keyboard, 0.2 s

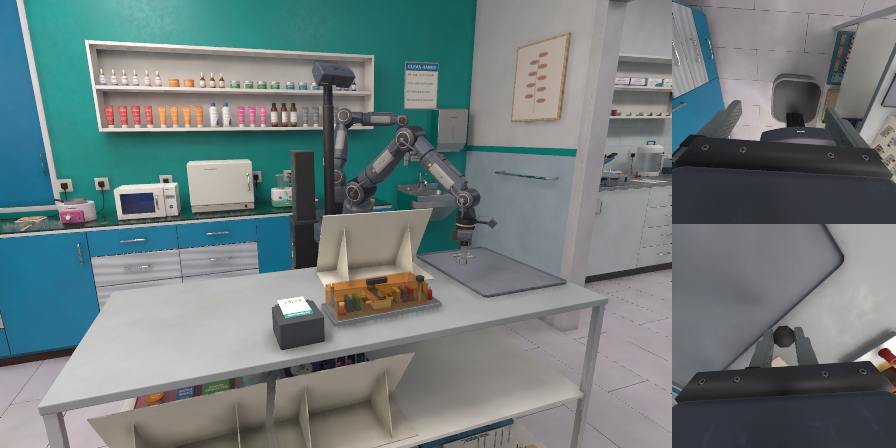R 452 444 1269, 0 100 0, -35 0 -94, 26. L 355 152 2062, 0 100 0, 27 0 -96, 110. Base. Camera 537, 0 23 97, 100 1 0

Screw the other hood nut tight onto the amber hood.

R> a40 r6 s28 q5 x10
